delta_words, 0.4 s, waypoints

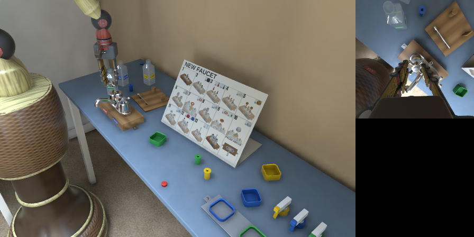R -310 646 1188, -1 100 1, 99 1 -12, 37. Base. Camera 809, 0 59 81, 100 0 0

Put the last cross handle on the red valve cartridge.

R right 1 down 13 near 6 tipnear 1 cw 1 close 9 B500500500
